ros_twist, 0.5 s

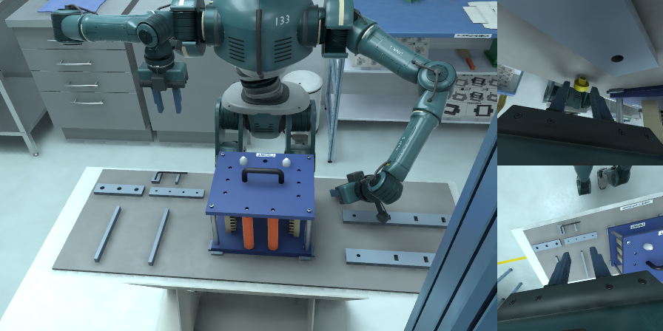R 337 -218 278, 0 0 -100, 0 100 0, 37. L 366 241 33, -62 -38 -68, 50 -86 3, 38. Base. Camera 1233 100 901, -74 -10 -67, -10 99 -4

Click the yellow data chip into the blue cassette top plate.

right_twist: {linear: {x: 0.000, y: 0.000, z: 0.000}, angular: {x: 0.00, y: 0.00, z: 0.00}}
right_gripper: {position: 0.037}
left_twist: {linear: {x: -0.001, y: 0.001, z: 0.050}, angular: {x: 0.00, y: 0.00, z: 0.00}}
left_gripper: {position: 0.038}
cmd_vel: {linear: {x: 0.000, y: 0.000}, angular: {z: 0.000}}
